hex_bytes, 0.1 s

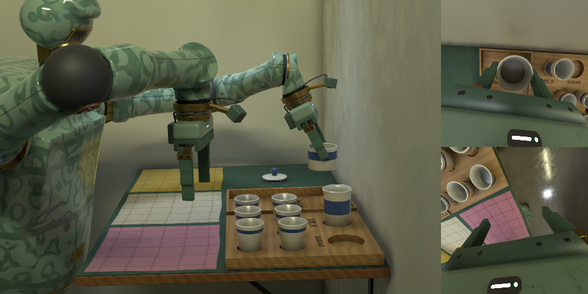R -55 300 1094, 0 100 0, -20 0 -98, 110. L 227 318 1417, 42 90 -7, -18 1 -98, 67. Base. Camera 467, -1 21 98, 100 4 0

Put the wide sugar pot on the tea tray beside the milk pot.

8008008008008008000008459027FB7D18058656F2800800800
